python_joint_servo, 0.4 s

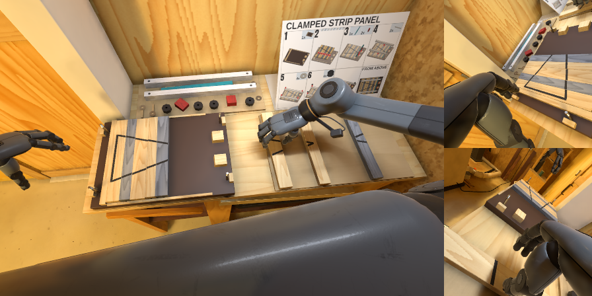R joints 13 78 -48 98 -58 48 87, 397 -251 69, -1 6 -100, 10 99 6, 50, tips 17 13 124, 27 80 125, 6 80 125, -16 80 121. L joints -25 48 22 131 73 -74 -27, 400 378 189, 1 0 -100, -78 62 -1, 96, tips 17 13 122, 29 -106 123, 6 -107 125, -18 -107 121. Torso joints 831. Base. Head -12 63. Camera 111 -13 675, 44 -9 -89, -21 -98 0
right.servo_j([0.220, 1.364, -0.845, 1.707, -1.017, 0.837, 1.516])
right.gripper.move(0.050)
right.move_thumb(0.017, 0.013, 0.124)
right.move_index(0.027, 0.080, 0.125)
right.move_middle(0.006, 0.080, 0.125)
right.move_ring(-0.016, 0.080, 0.121)
left.servo_j([-0.444, 0.834, 0.387, 2.292, 1.276, -1.287, -0.467])
left.gripper.move(0.096)
left.move_thumb(0.017, 0.013, 0.122)
left.move_index(0.029, -0.106, 0.123)
left.move_middle(0.006, -0.107, 0.125)
left.move_ring(-0.018, -0.107, 0.121)
torso.move(0.831)
base.move(0.000, 0.000, 0.000)
head.move(-0.209, 1.102)

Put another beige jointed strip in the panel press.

right.servo_j([0.194, 1.365, -0.837, 1.670, -0.992, 0.849, 1.458])
right.move_index(0.026, 0.080, 0.125)
right.move_ring(-0.015, 0.081, 0.121)
left.servo_j([-0.446, 0.834, 0.388, 2.293, 1.276, -1.286, -0.467])
head.move(-0.211, 1.099)
